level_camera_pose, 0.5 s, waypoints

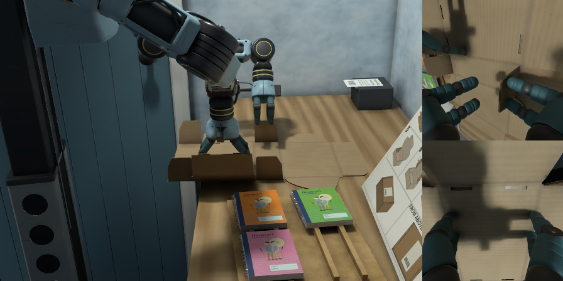R 3 596 1190, 0 100 0, -100 0 7, 112, tips 19 -66 131, 19 66 131, -19 66 131, -19 -66 131. L 119 555 1318, -3 85 -52, 6 52 85, 37, tips 19 27 111, 19 -26 111, -19 -26 111, -19 27 111. Base. Camera 610, -2 40 91, 100 5 0
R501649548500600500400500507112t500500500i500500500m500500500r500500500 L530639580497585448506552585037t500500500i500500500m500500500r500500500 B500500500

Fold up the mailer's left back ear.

R501652547499600500400499507101t500503501i500491504m500492503r500507502 L529647565496582443505557582037r500499500
